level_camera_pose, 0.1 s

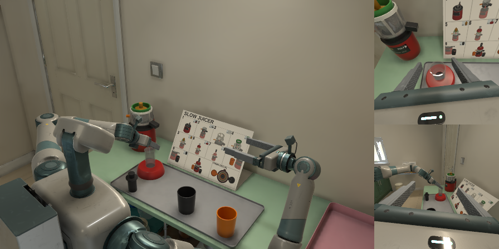R 195 652 1089, -75 7 66, 67 14 73, 128. L -185 888 1489, 33 65 68, 90 0 -44, 90. Camera 1057, 0 46 89, 100 -1 0
R549663522425507566567514573128 L454722622533565568590500456090

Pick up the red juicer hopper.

L454729623534565568589500455090
